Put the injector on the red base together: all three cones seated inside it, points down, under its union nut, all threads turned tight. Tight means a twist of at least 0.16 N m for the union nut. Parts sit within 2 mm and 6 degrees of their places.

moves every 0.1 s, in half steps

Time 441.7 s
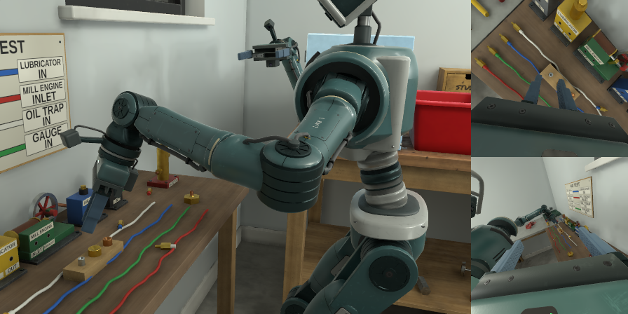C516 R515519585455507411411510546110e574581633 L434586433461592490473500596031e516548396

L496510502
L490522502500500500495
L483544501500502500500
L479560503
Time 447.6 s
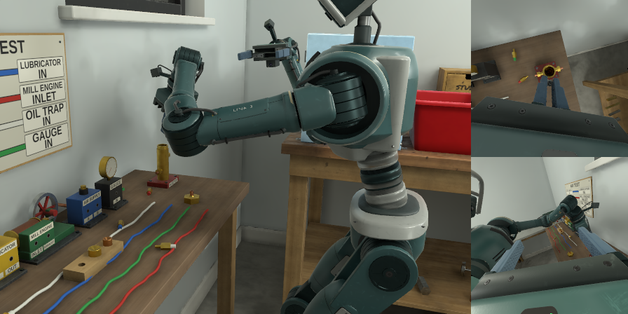C516 R515519585455507411411510546110e574581633 L453571561471591529571500571010e473551476

L487506512
L481512518
L480516520
L485526514
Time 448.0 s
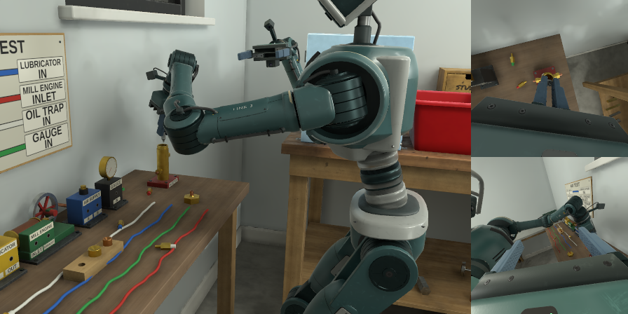C516 R515519585455507411411510546110e574581633 L449573564471591529571500571010e474551479

L493532505502500501500
L497530500
L500522500
hold
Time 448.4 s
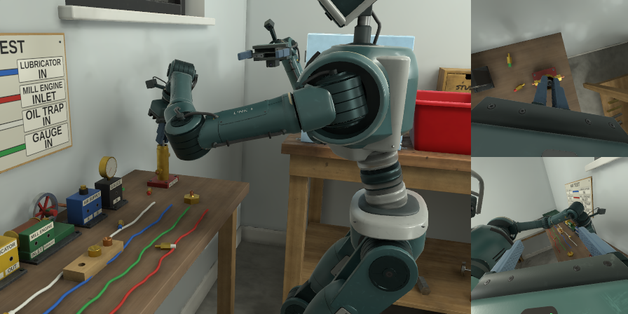C516 R515519585455507411411510546110e574581633 L448579565471591529571500571010e474554478

hold
hold
L500500500500500500510
hold
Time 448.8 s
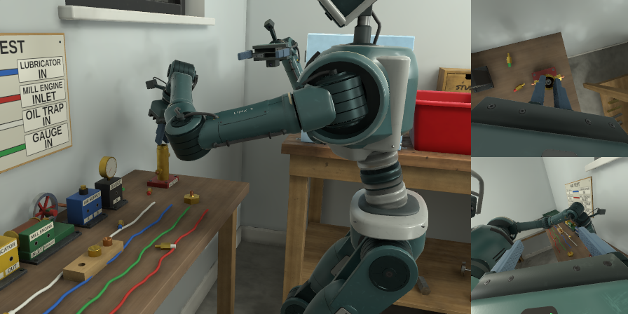C516 R515519585455507411411510546110e574581633 L448579565471591529571500571020e475554478

hold
hold
hold
hold
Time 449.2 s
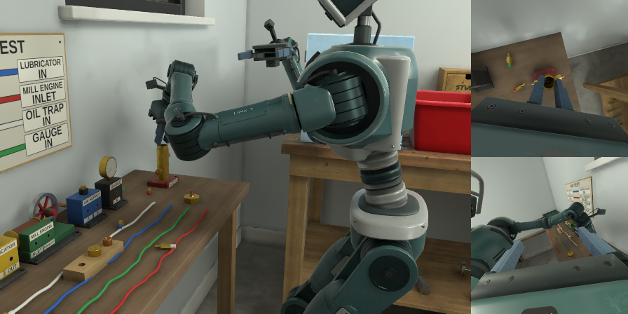C516 R515519585455507411411510546110e574581633 L448579565471591529571500571020e475554478

hold
hold
L499490492
L499478483500498500500
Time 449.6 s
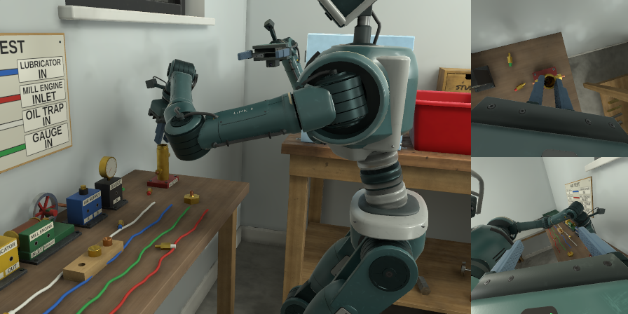C516 R515519585455507411411510546110e574581633 L448578564471591529571500571020e474554477

L498472466500494500500
L496476449500492500503
L493492425498488499500e500514442
L493506407498482499500
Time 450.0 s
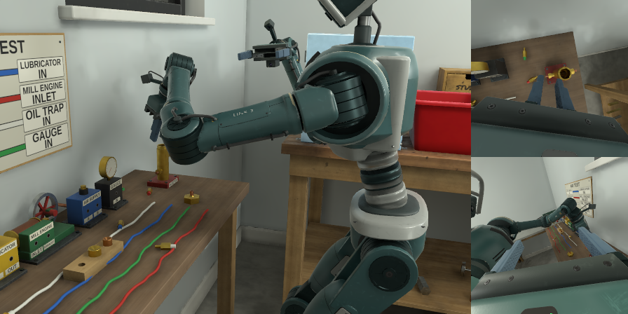C516 R515519585455507411411510546110e574581633 L447575551469591527565500576023e473553469

L493514396500478500500
L492514393500476500500
L492516393498474499500
L492514393498472499503
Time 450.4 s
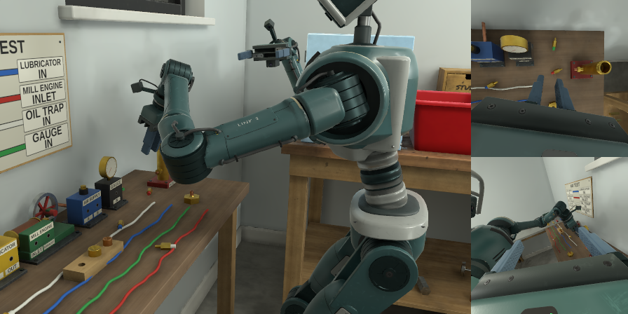C516 R515519585455507411411510546110e574581633 L445578528465591521550500587025e476557451

L492514390498470499500
L492514390498470499500
L492516393500470500500
L492514393500470500500
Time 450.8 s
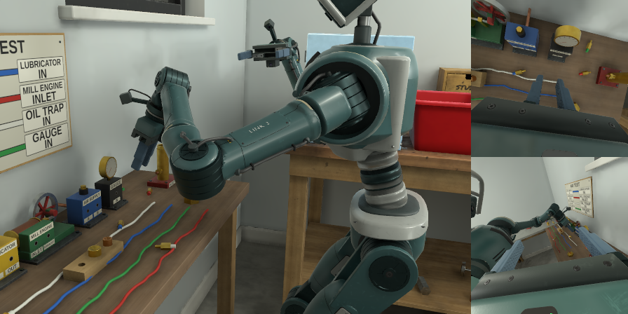C516 R515519585455507411411510546110e574581633 L443581505461591513530499596026e482558433

L492514393498470499500
L494514391498470499503
L494518391498472499500
L492520393500474500500
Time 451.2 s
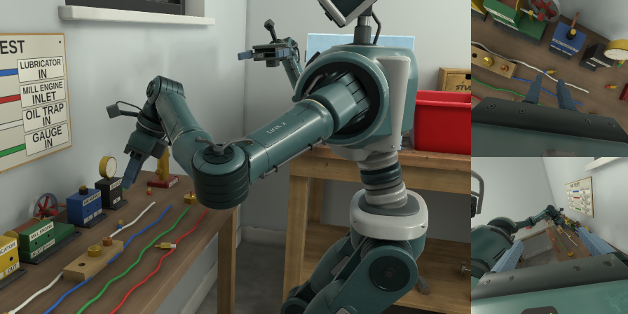C516 R515519585455507411411510546110e574581633 L441584485460592505511500599029e492555416

L491526394500476500500
L491532397500478500500
L493538407498482499500
L496540419497486500500
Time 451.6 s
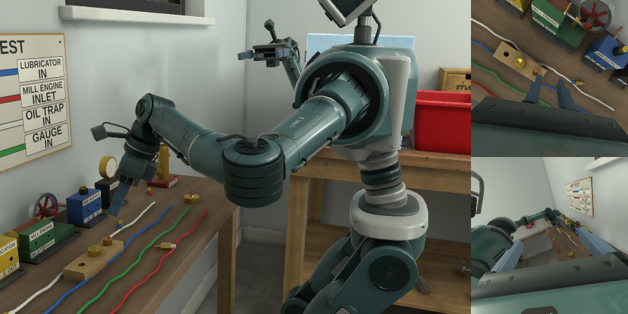C516 R515519585455507411411510546110e574581633 L439590463461592498495500600029e504549403

L496532444499492502500
L496522465500496500500
L497510485
L501504496
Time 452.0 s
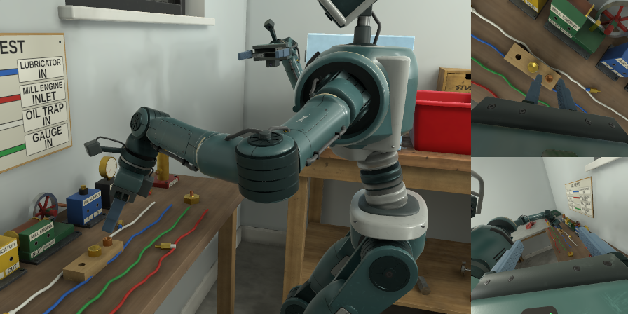C516 R515519585455507411411510546110e574581633 L438596455461592496491500600029e509546400

hold
hold
L496508502
L492518501
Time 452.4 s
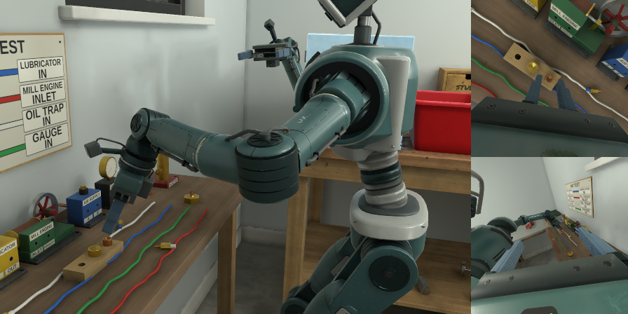C516 R515519585455507411411510546110e574581633 L437597455461592496491500600029e509546400

L492530501
L493536499
L496530499
L498518499
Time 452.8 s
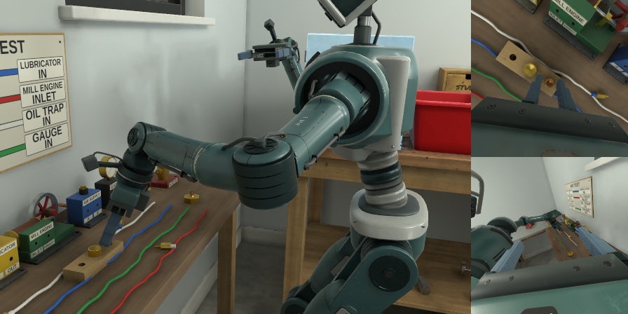C516 R515519585455507411411510546110e574581633 L436603455461592496491500600029e508549401

L500508500
hold
hold
hold
L500500500500500500480
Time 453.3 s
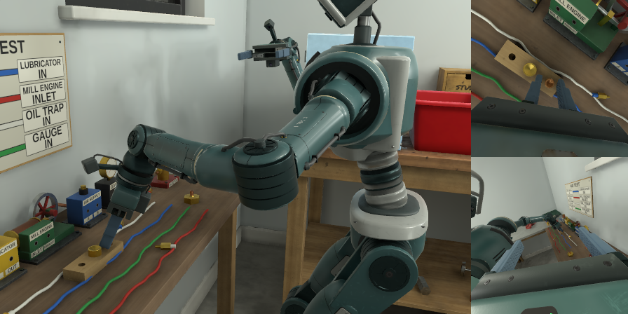C516 R515519585455507411411510546110e574581633 L436604455461592496491500600029e508549401

hold
hold
hold
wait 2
L500494500500500500504
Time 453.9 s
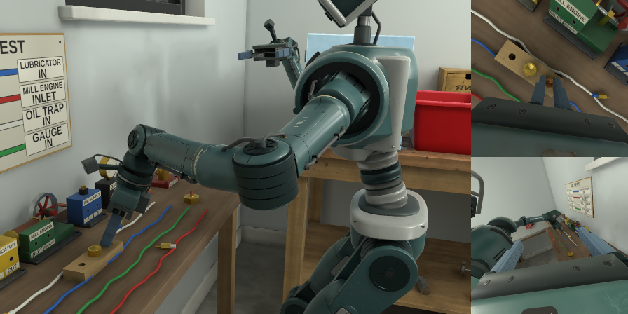C516 R515519585455507411411510546110e574581633 L436604455461592496491500600016e508549401

L500482500
L500464503
L502446504500504500500
L502436513500506500500
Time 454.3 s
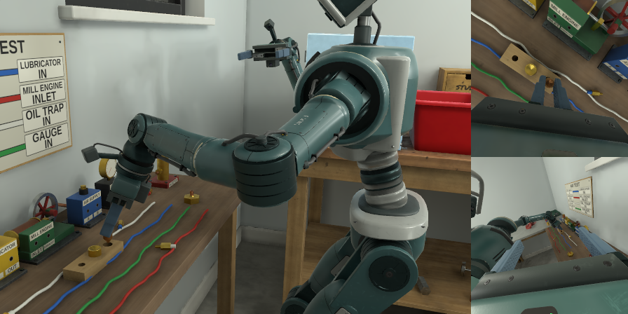C516 R515519585455507411411510546110e574581633 L436599455461592497491500600017e508548400

L504434530500510500500
L505442555500514500500
L510458577500518500500
L512472593500520500500
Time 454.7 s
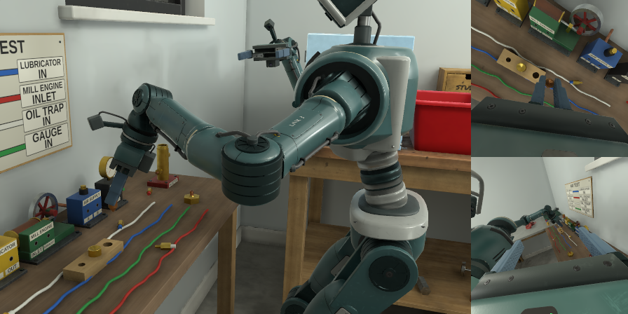C516 R515519585455507411411510546110e574581633 L437585463460592500500500600017e502549405

L511480603500524500500
L512480606500526500500
L512482606500528500500
L512482606501528498500
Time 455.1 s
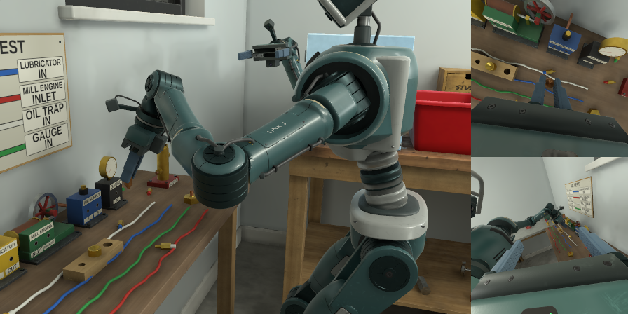C516 R515519585455507411411510546110e574581633 L440581485461592507518500598017e491555418

L512482606501528498500
L515482605502530501500
L515482605502530501500
L513480604500530500500
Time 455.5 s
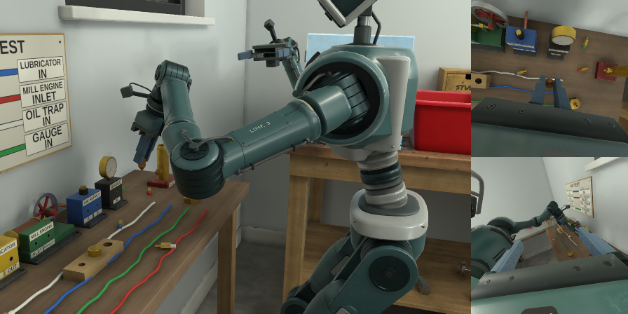C516 R515519585455507411411510546110e574581633 L444576510463592516541500591017e481557434

L512480606500528500500
L512482606503528500500
L513482604503526500500
L515486605500524500500
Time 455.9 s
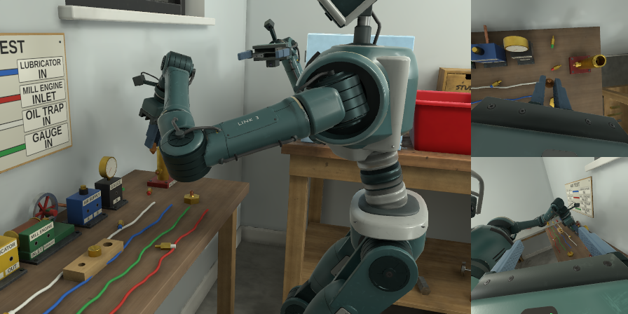C516 R515519585455507411411510546110e574581633 L448572532468592524559499581017e475555452

L513490607500522500500
L511494603502518501500
L511498594502514501500
L511502576502510501500
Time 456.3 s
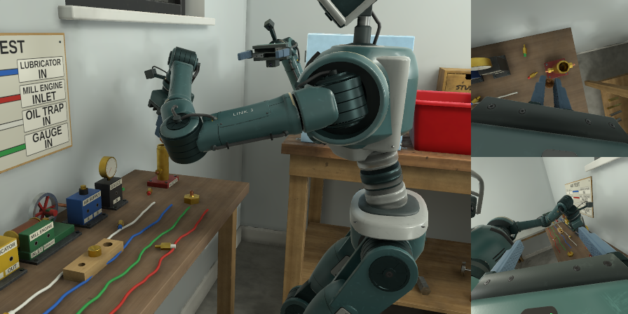C516 R515519585455507411411510546110e574581633 L451571554471592528569500572017e473552471

L506504551
L503504527
hold
hold
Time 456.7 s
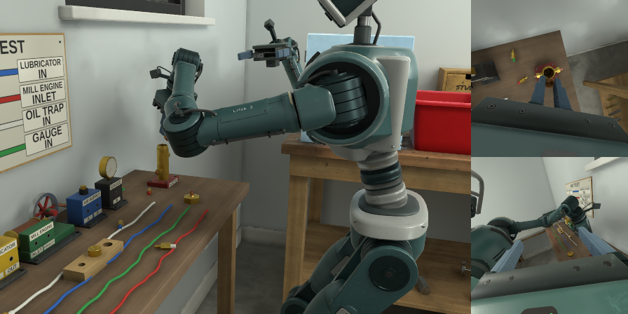C516 R515519585455507411411510546110e574581633 L452572561471591529571500571017e474552476

hold
L491504508
L481510516
L480522517
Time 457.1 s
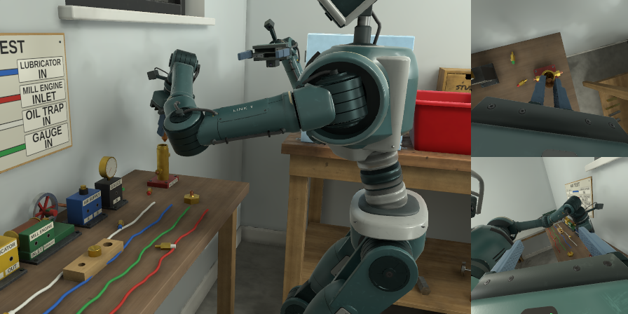C516 R515519585455507411411510546110e574581633 L450573564472592529571500571017e474551478

L485530514500500500500
L492532506
L497526500
L500514500
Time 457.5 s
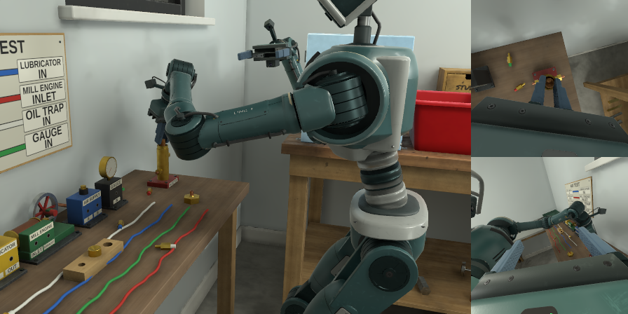C516 R515519585455507411411510546110e574581633 L448579565472592528571500571017e475554479

L500504500
hold
hold
L500500500500500500510
hold
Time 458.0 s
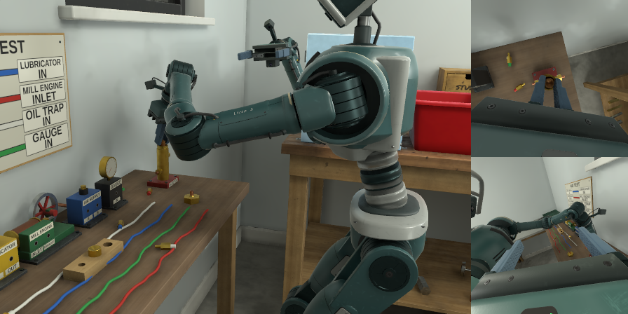C516 R515519585455507411411510546110e574581633 L448579565472592529571500571022e475554478

hold
hold
hold
hold
L501488493
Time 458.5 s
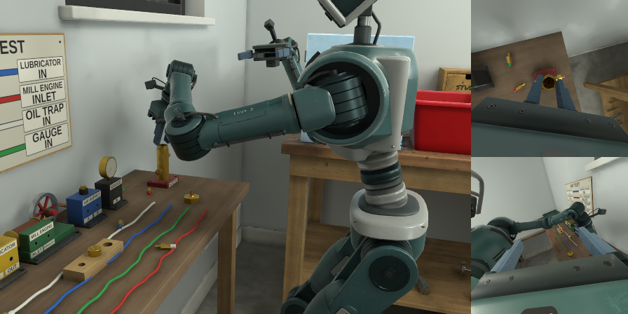C516 R515519585455507411411510546110e574581633 L448579565472592529571500571027e475554478

L500478484
L498472466500496500500
L495478448500490500500
L492490424500486500500
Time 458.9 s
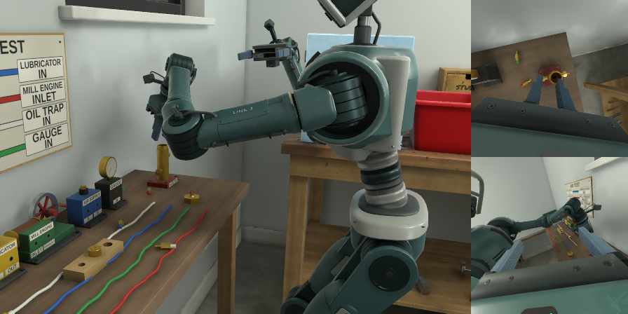C516 R515519585455507411411510546110e574581633 L448574558470591528568500573027e473552473

L491504407498484499503
L491512397498480499500
L491514394500476500500
L490514393500474500500
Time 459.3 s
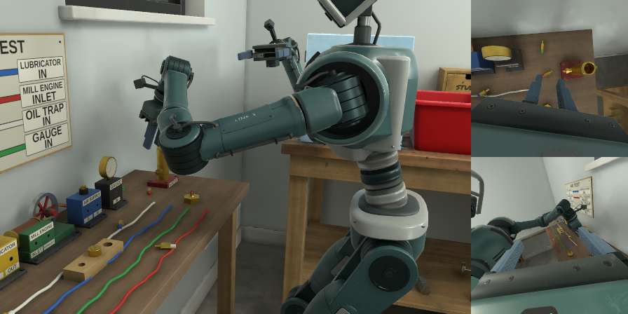C516 R515519585455507411411510546110e574581633 L445576537467591523557500582030e474555456

L491514391500472500500
L491512391498472499500
L491512391498470499503
L490512393500470500500
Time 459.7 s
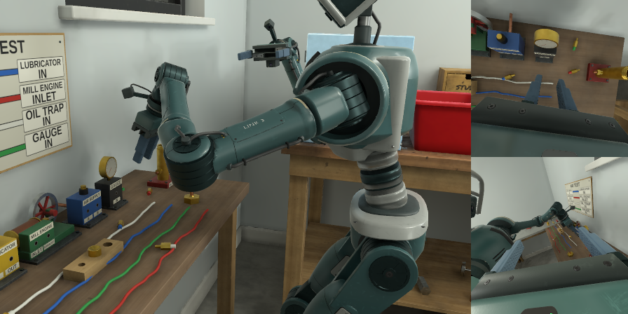C516 R515519585455507411411510546110e574581633 L442579514463592516538500592033e480557437

L490514393500470500500
L491512391498470499500
L491512391497470500500
L490512393499470502500
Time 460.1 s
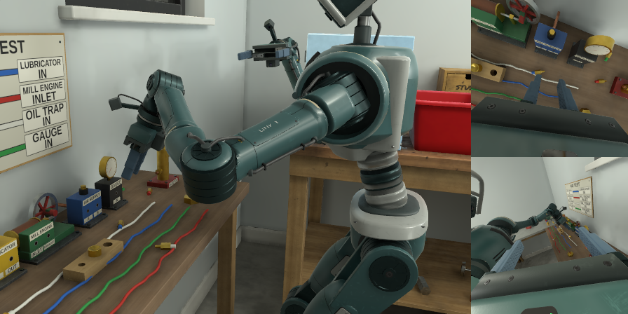C516 R515519585455507411411510546110e574581633 L440581494461592508520500598033e489555421

L490512393500470500503
L491514391500472500500
L492518393500474500500
L491526394500478500500
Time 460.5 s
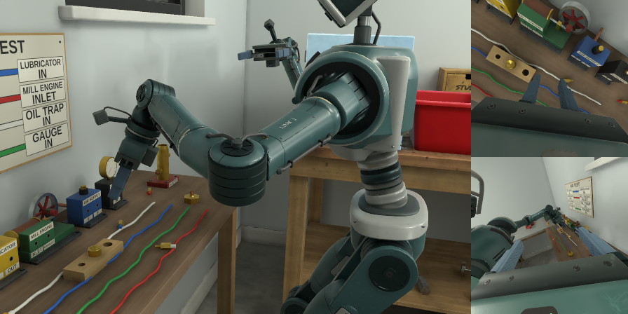C516 R515519585455507411411510546110e574581633 L437585468460592499496499600036e500550407

L490532399498480499500
L492536408499482502500
L493538420499486502500
L495532442500492500500
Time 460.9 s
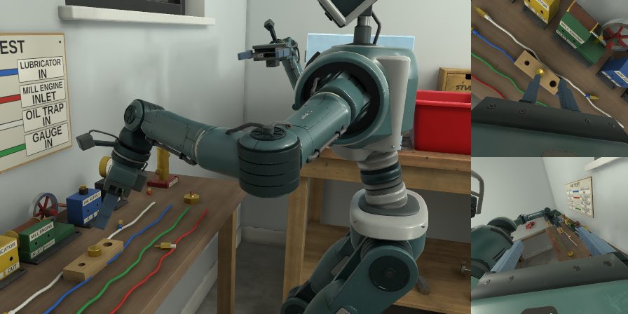C516 R515519585455507411411510546110e574581633 L435593448460592493483500599036e510543398

L496522468
L499510486
hold
hold
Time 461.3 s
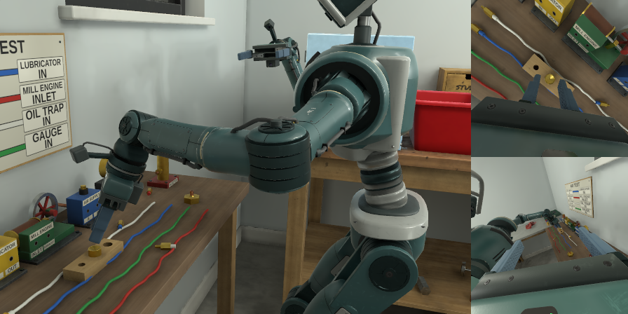C516 R515519585455507411411510546110e574581633 L434596444461592493482500598036e512542397

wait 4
L500502503
hold
L500500500
hold
L500500500
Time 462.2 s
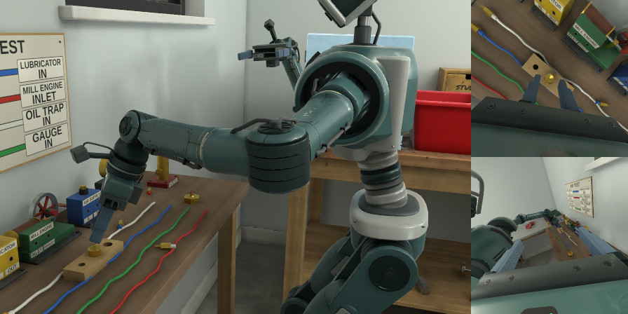C516 R515519585455507411411510546110e574581633 L434596444461592493482500598036e512542397

L497508500
L494518500
L492530501
L493536502
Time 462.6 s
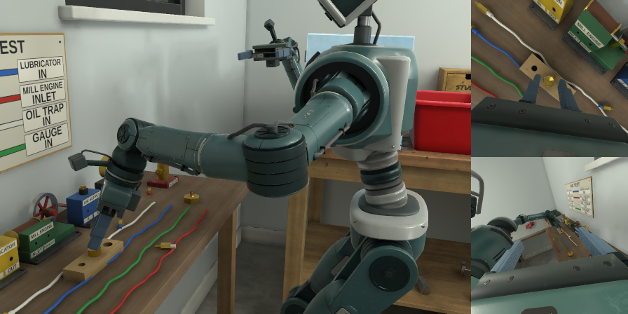C516 R515519585455507411411510546110e574581633 L433599444461592493482500598036e511544398

L496530502
L498518499
hold
L500502500
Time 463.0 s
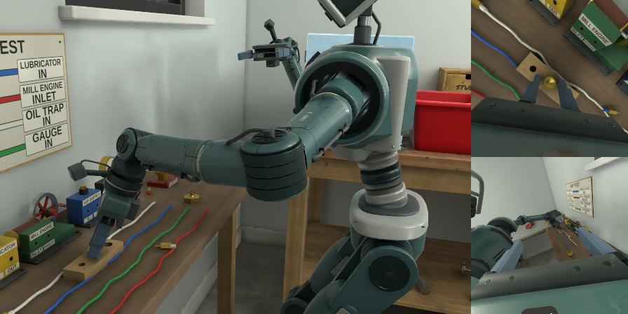C516 R515519585455507411411510546110e574581633 L433604444461592493482500598036e511545398

hold
hold
L500500500500500500480
hold
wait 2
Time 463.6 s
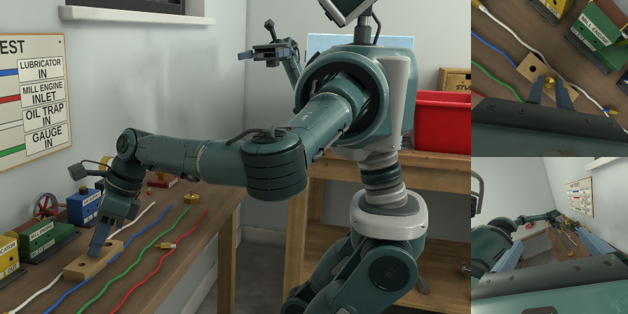C516 R515519585455507411411510546110e574581633 L433604444461592493482500598023e511545398

hold
hold
L499494502
L499482502500500500504
L500464503500502500500
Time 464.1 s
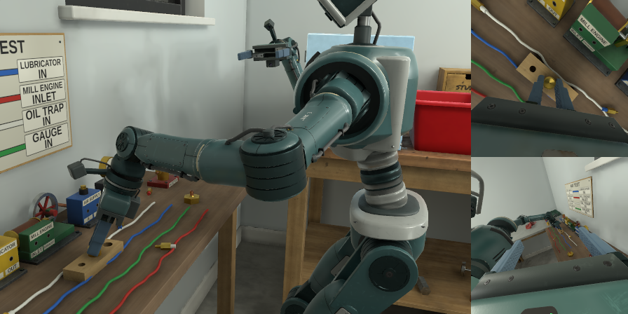C516 R515519585455507411411510546110e574581633 L433603444461592493482500598023e511545398

L500446503
L502436513500506500500
L505434528500510500500
L508444552500514500500
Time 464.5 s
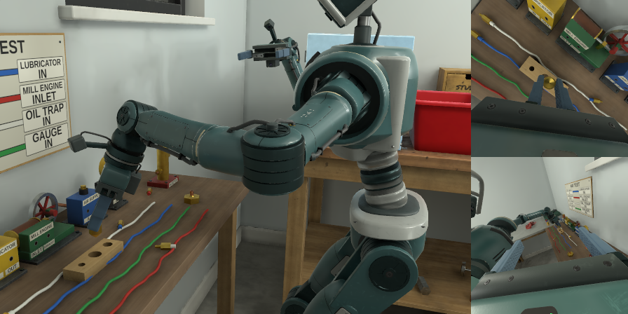C516 R515519585455507411411510546110e574581633 L433591446460592494485500599023e510543398

L511458576500516500500
L512472593500520500500
L513480601500522500500
L515484605500526500500
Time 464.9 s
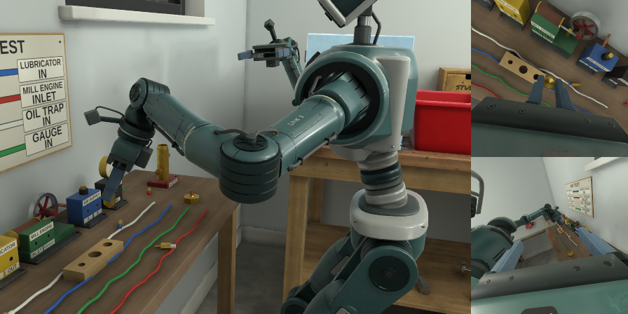C516 R515519585455507411411510546110e574581633 L436583463460592500498500600023e501549405

L515486605500526500500
L513484607500528500500
L513484607500530500500
L515484605501530498500
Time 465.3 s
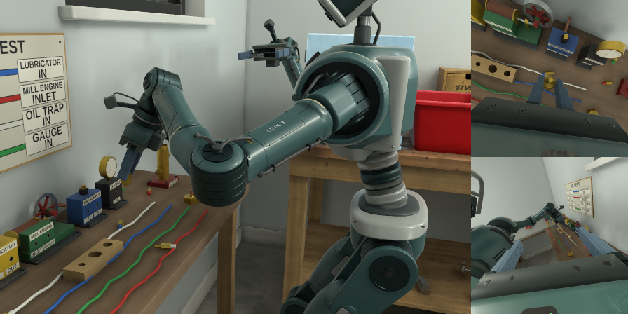C516 R515519585455507411411510546110e574581633 L440579488461591508521500598023e490555419

L516484604501530498500
L515482605502530501500
L513482607502530501500
L513484604500528500500
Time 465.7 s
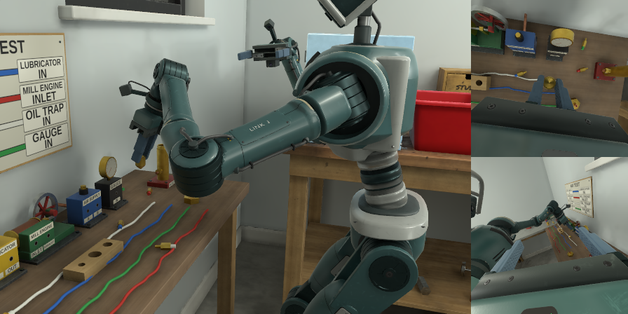C516 R515519585455507411411510546110e574581633 L443576508463591516540500592023e481556435

L515484605500528500500
L515484605500526500500
L515484605503524500500
L515486605503524500500
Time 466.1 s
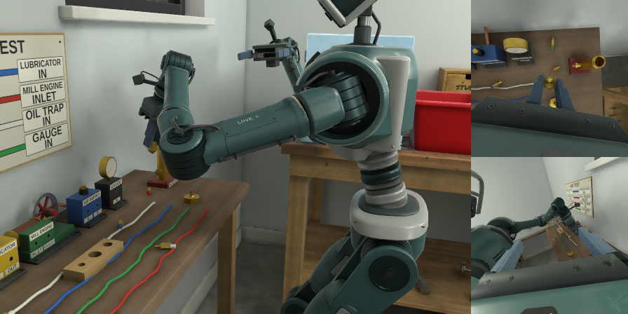C516 R515519585455507411411510546110e574581633 L447572530467592523557500582023e475555453

L515490605502522501500
L514494600500518500500
L514500594500514500500
L511504576502510501500
